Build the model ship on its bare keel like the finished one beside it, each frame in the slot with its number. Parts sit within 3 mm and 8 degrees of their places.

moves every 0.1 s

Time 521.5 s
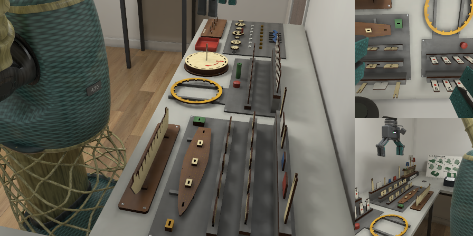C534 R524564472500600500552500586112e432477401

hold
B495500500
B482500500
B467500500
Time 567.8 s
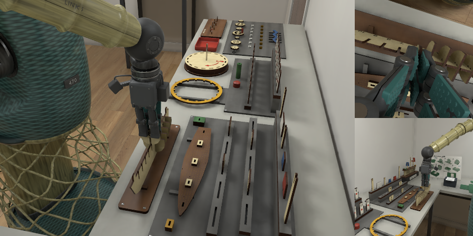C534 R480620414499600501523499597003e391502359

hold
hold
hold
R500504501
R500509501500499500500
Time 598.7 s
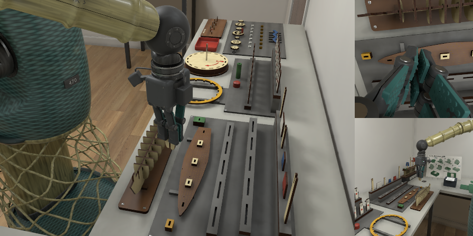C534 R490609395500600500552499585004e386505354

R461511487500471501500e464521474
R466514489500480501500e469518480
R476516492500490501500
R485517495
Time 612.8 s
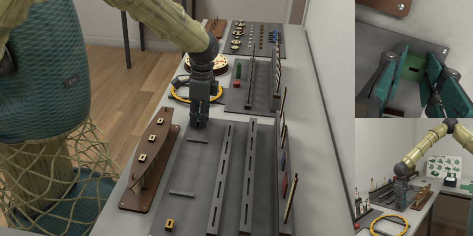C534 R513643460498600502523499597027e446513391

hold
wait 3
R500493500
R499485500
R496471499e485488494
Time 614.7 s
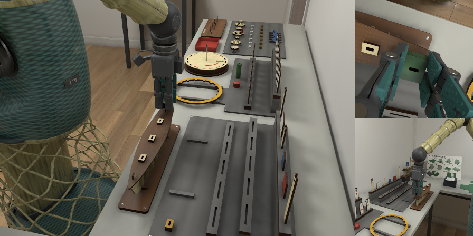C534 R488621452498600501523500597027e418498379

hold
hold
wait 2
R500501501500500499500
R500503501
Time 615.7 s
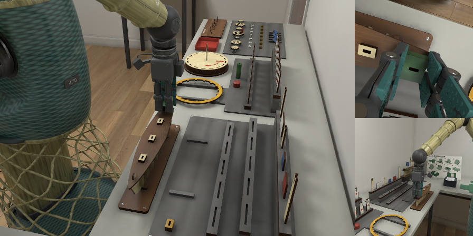C534 R488623452499600501523499597027e419498380

R500505500
R500505500
R500504500e503502500
R500503500e502502499
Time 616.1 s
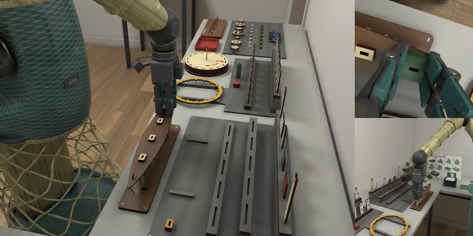C534 R488625452499600501523499597027e420499380

Re501501500
hold
hold
hold
R500500500
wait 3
R500500500500500500512
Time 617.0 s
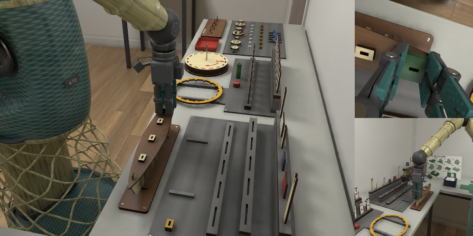C534 R488625452499600501523499597027e420499380

hold
hold
hold
R500498501
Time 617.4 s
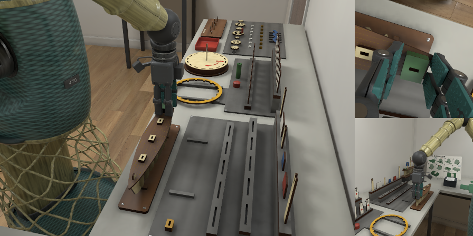C534 R488625452499600501523499597040e420499380

R500492501
R501486498
R501481490
R502480478e480499484
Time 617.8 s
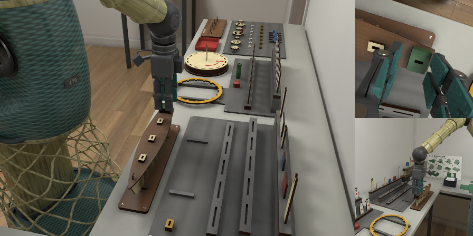C534 R488619449499600501523499597040e416497379

R503485463e476506475
R504493450e475511470
R505500444499500500500e476514469
R505504443e478516470
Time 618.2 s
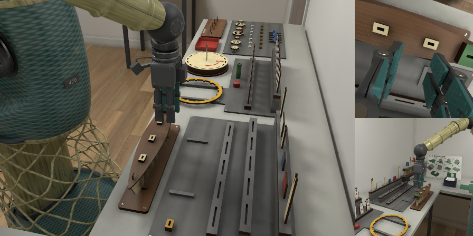C534 R490616430500600501523499597040e405501366

R505507443e479517472
R505509443e481517475
R505511443e482518477
R506512444e484519478
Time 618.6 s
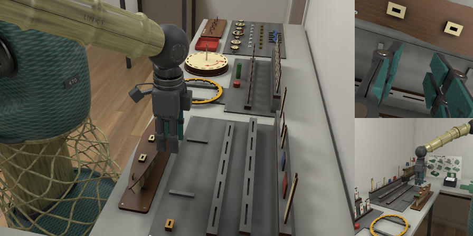C534 R492620402499600501523499597040e396510354

R505514444e486519480
R505515444e488519481
R505517446e490519483
R505518449e493518485
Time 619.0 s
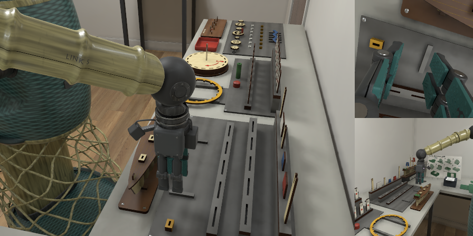C534 R494627378499600501523499597040e391519345

R505519456e496517487
R504518465e498514490
R502518476e501512493
R502515486
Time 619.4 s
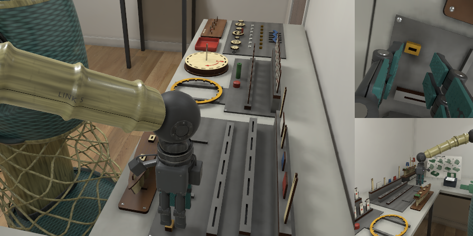C534 R495635365499600501523499597040e389526340

R501512495
R501508500
R500504501
hold
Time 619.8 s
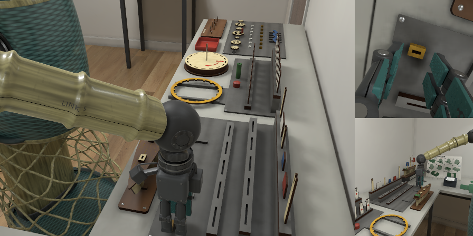C534 R496638364499600500523500597040e391527340

R500499500
hold
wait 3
R501499501
hold
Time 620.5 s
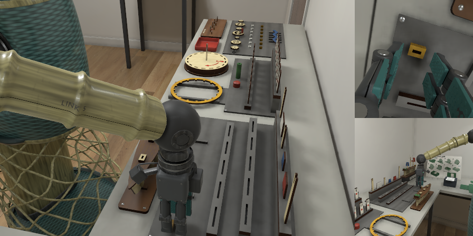C534 R496638364500600500523500597040e391527340

hold
hold
R499505500
R499510500
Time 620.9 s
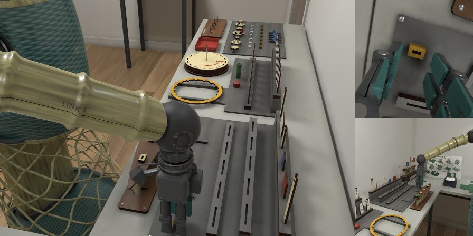C534 R496640364499600500523500597040e391527340

R499512500
R500509500
R500505501
hold
